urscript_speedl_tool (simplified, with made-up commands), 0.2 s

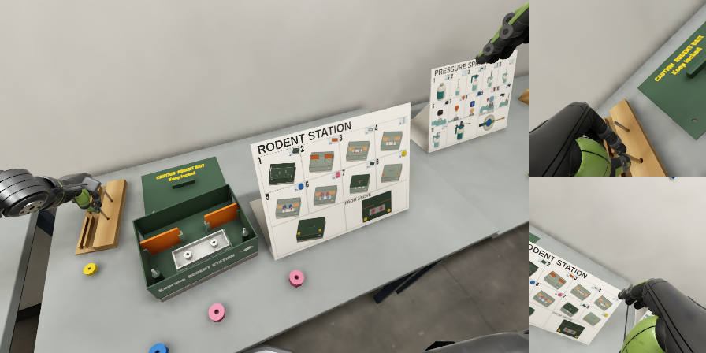R 308 150 287, 0 100 0, -20 0 98, 96, tips 15 -12 123, 21 106 124, 4 106 125, -13 107 122, -28 104 102. L -426 539 369, -1 100 0, 21 1 -98, 0, tips 15 -37 125, 17 -54 126, 6 -44 68, -10 -41 60, -21 -41 54. Base. Camera 627, 0 76 65, 100 0 0

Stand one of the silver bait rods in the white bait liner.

right: speedl(in_tool([0.000, 0.000, 0.000, 0.00, 0.00, 0.00]), a=5)
right: rq_move(0)
right: set_thumb([0.000, 0.000, 0.000])
right: set_index([0.000, 0.000, 0.000])
right: set_middle([0.000, 0.000, 0.000])
right: set_ring([0.000, 0.000, 0.000])
right: set_little([0.000, 0.000, 0.000])
left: speedl(in_tool([0.063, 0.027, -0.095, 0.00, 0.00, 0.13]), a=5)
left: rq_move(255)
left: set_thumb([0.000, 0.000, 0.000])
left: set_index([0.000, 0.000, 0.000])
left: set_middle([0.000, 0.000, 0.000])
left: set_ring([0.000, 0.000, 0.000])
left: set_little([0.000, 0.000, 0.000])
set_base([0.000, 0.000, 0.00])
